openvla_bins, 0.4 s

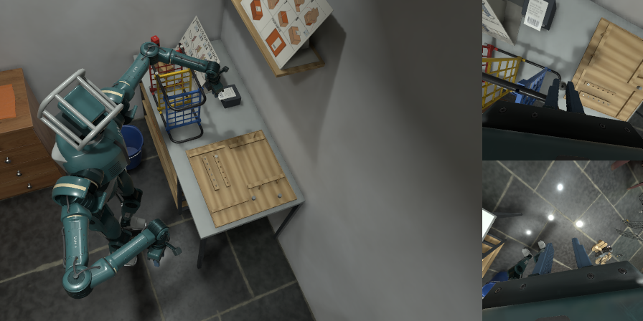R -328 395 1451, -14 70 70, -24 66 -71, 36. L -137 -354 1918, -1 39 92, 53 78 -32, 14. Base. Camera 1854, 14 -49 -86

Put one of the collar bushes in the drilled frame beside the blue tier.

128 128 128 128 128 128 84 83 84 120 120 129 127 0 128 128 128
